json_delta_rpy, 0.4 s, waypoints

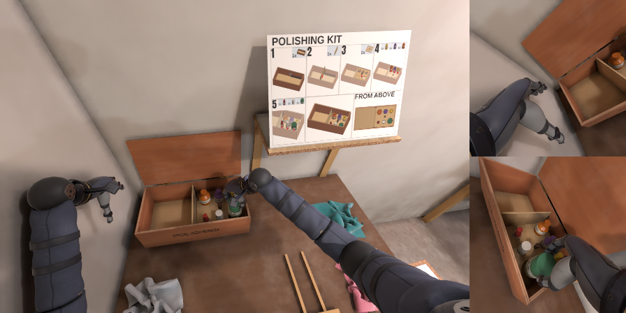R 545 -83 151, -6 -4 -100, 79 61 -7, 45, tips 16 16 124, 24 76 126, 7 76 125, -10 43 56, -22 42 51. L 529 306 278, 0 0 -100, -100 0 0, 96, tips 15 12 123, 21 -106 124, 4 -106 125, -13 -107 122, -28 -104 102. Base. Head -10 44. Camera 131 -14 808, 71 -12 -70, -17 -99 0

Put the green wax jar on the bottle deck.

{"right": {"position": {"x": -1.1, "y": -0.1, "z": -20.2}, "rotation": {"roll": 0.0, "pitch": 0.0, "yaw": 2.5}, "grip": 0.32, "thumb": {"thumb_x": 1.9, "thumb_y": 26.9, "thumb_z": -6.0}, "index": {"index_x": -1.4, "index_y": -13.5, "index_z": -3.2}, "middle": {"middle_x": -0.3, "middle_y": -12.5, "middle_z": -3.3}, "ring": {"ring_x": -0.1, "ring_y": 0.2, "ring_z": -0.2}, "little": {"little_x": 0.4, "little_y": 0.1, "little_z": 0.1}}, "left": {"position": {"x": -0.2, "y": 0.2, "z": 0.0}}, "base": {"forward": 0.1, "left": 0.0, "turn_left": 0.0}}
